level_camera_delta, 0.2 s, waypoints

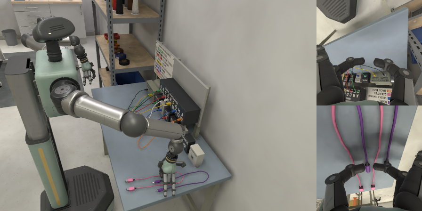R 99 1000 705, -20 97 -14, 29 -8 -95, 16, tips 0 -18 129, 23 103 129, 0 16 131, -23 103 129. L -444 866 1487, 36 92 -14, 15 9 98, 18, tips 0 19 129, 23 -101 131, 0 -17 130, -23 -96 135. Base. Camera 1020, 4 59 81, 100 -8 0

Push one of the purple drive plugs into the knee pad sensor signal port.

R496503499500500500499t500500500i500500500m500500500r500500500 L500500500500500500500t500499499i500497497m500500500r500495496 B500500500
